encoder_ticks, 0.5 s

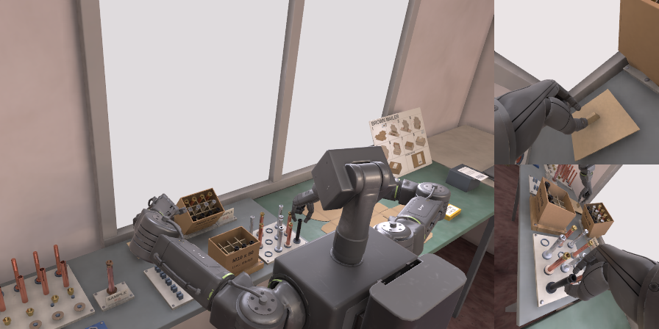R joints 79 82 -83 109 100 -52 -23, 476 -325 107, 0 -1 -100, 70 71 -1, 13, tips 13 21 104, 13 57 106, 5 37 63, -8 33 56, -18 33 50. L joints 97 16 -123 59 70 -41 69, 724 124 64, 10 0 -100, -99 -10 -10, 9, tips 13 -24 105, 13 -54 106, 6 -36 63, -8 -34 56, -18 -33 50. Torso joints 655. Base. Camera -349 621 952, 68 -57 -46, -61 -79 8
2945,2977,1102,3291,3186,1458,1789,13,13,21,104,13,57,106,5,37,63,-8,33,56,-18,33,50,3148,2227,644,2721,2841,1579,2838,9,13,-24,105,13,-54,106,6,-36,63,-8,-34,56,-18,-33,50,655,0,0,2048

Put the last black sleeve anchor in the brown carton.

2933,2976,1097,3289,3181,1474,1784,6,13,26,104,13,51,106,5,37,63,-9,33,56,-18,33,49,3148,2227,644,2721,2841,1579,2838,9,13,-24,105,12,-54,106,6,-36,63,-9,-34,55,-18,-33,51,655,0,0,2048
